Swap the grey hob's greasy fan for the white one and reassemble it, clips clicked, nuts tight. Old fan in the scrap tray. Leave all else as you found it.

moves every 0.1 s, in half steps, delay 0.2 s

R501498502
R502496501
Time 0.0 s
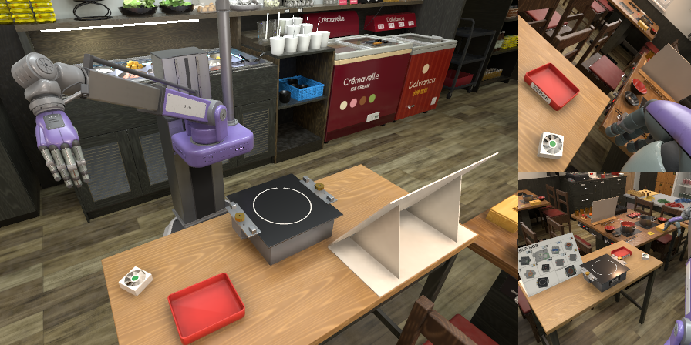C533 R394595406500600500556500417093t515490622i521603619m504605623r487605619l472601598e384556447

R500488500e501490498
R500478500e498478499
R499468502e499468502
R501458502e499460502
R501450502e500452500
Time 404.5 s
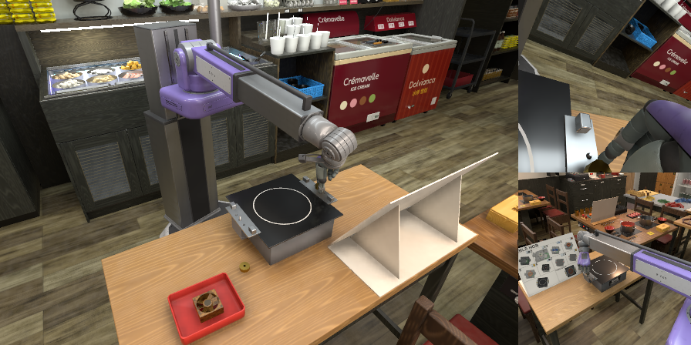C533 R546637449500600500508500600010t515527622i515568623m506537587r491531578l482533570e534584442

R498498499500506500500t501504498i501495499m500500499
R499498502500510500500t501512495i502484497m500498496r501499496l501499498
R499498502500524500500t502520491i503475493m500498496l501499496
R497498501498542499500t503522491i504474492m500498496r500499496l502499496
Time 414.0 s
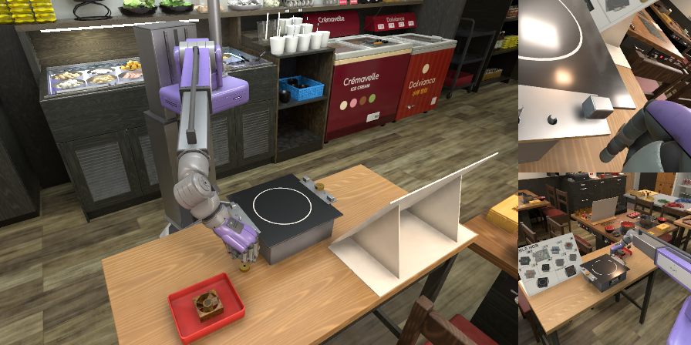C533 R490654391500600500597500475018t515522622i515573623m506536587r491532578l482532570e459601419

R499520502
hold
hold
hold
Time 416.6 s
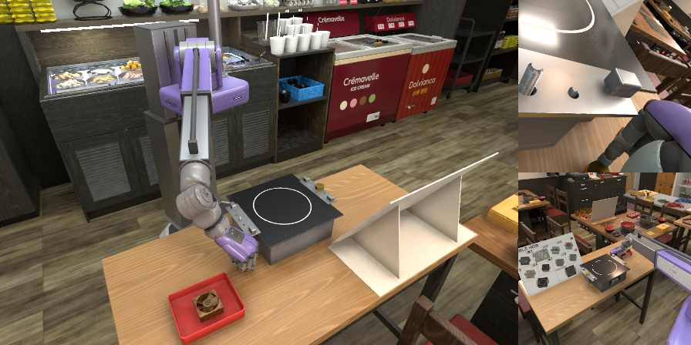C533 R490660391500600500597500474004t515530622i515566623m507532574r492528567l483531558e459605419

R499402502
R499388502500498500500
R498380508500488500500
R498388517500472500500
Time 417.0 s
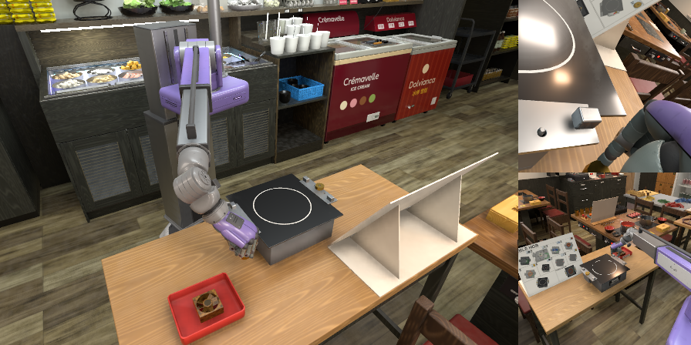C533 R490643391500600500597500475004t515530622i515566623m507532571r492528565l483531557e459589419

R495420531500448500500
R493458544501428498500
R492486550503416499500
R491496552502414501500
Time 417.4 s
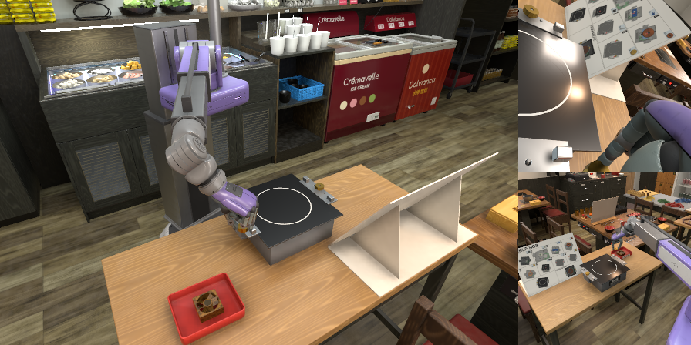C533 R489627396500600499600500504004t515530622i515566623m507532571r492528565l483531557e458575416

R493500553502414501500
R493500553502412501500
R494502551502414501500
R493508548502418501500
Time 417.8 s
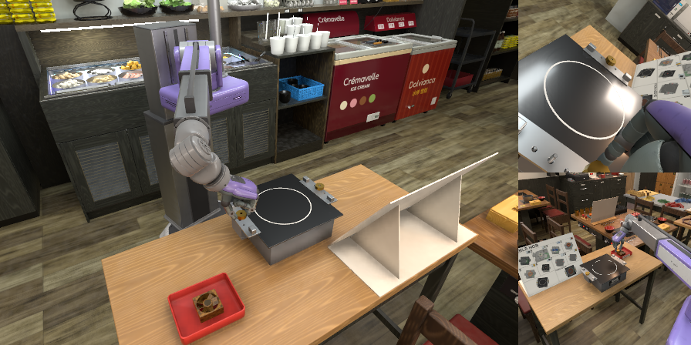C533 R488626405500600499586501552004t515530622i515566623m507532571r492528565l483531557e461575413

R494522537503438499500
R495530522502462501500
R499524511502482501500
R500510504
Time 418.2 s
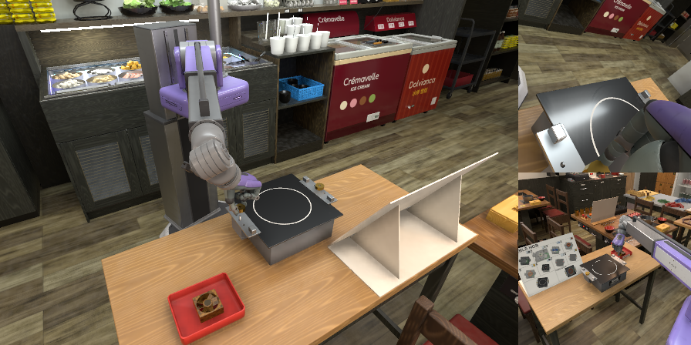C533 R487629413501600499552500585004t515530622i515566623m507532571r492528565l483531557e470576412

hold
hold
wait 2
R499502502
R497506501502500501500
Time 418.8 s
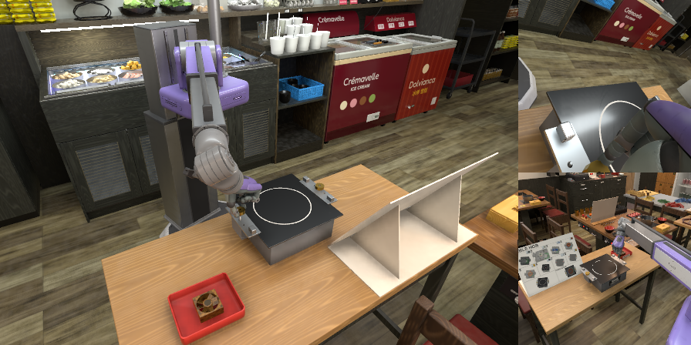C533 R487631413500600500548500588004t515530622i515566623m507532571r492528565l483531557e471579412

R497508501504500502500
R497510501
R499510502
R499510502
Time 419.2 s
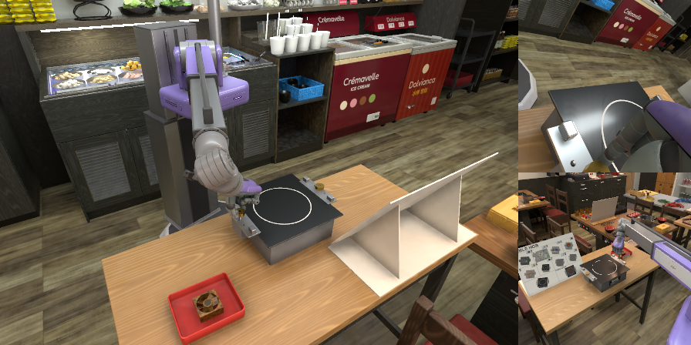C533 R486633413499600502548499588004t515530622i515566623m507532571r492528565l483531557e472581411

R499510502
R499510502
R499508502
hold
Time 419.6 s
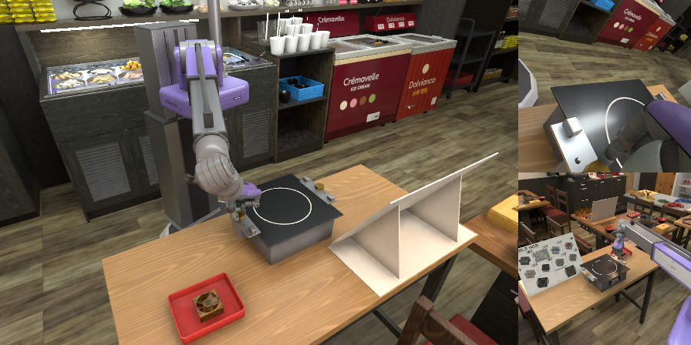C533 R486636413499600502548499588004t515530622i515566623m507532571r492528565l483531557e472584411

hold
R499498502
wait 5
R499498502498506499500
R499498502496514498500
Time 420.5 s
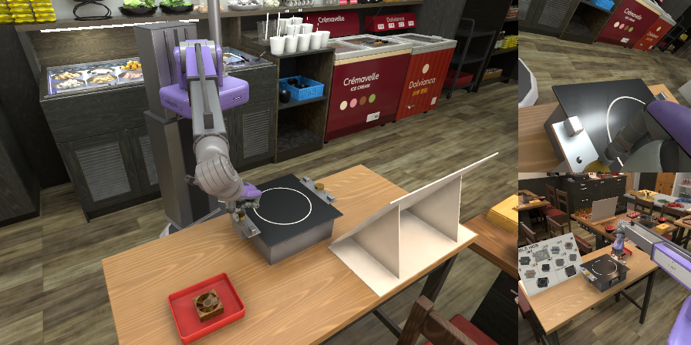C533 R486636413499600502548499588004t515530622i515566623m507532571r492528565l483531557e471584411

R498498504496536498500
R499498502498560499500
R499500502500590500500
R499500502500610500500
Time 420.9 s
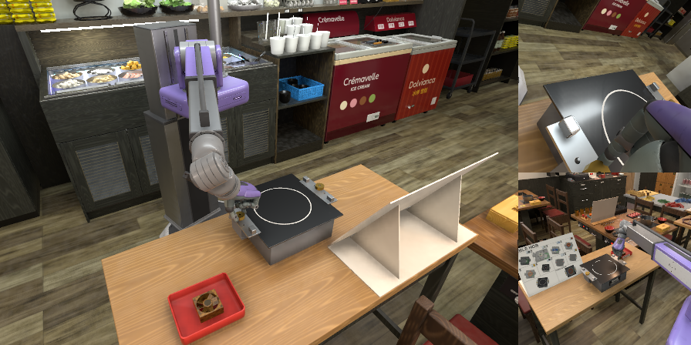C533 R486636413500600500561500579004t515530622i515566623m507532571r492528565l483531557e469583413

R500498504498622499500
R501498503498626499500
R501498503498626499500
R499500502498626499500t504513496i502489498m500501499r500501498
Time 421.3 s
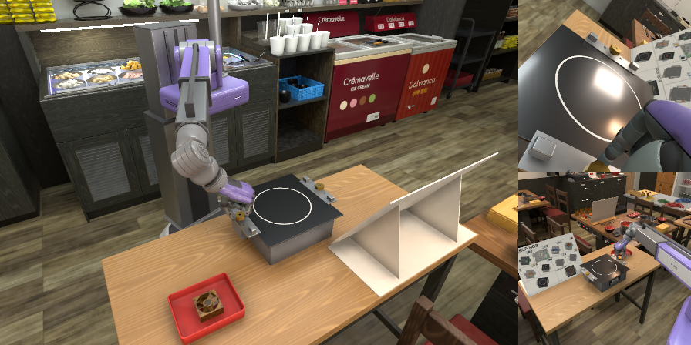C533 R486636413499600500598501519004t514530622i515566623m507532571r492528565l483531557e458583426

R501500503498626499500
R501498503497624501500
R501498503497620501500
R501498503496616500500
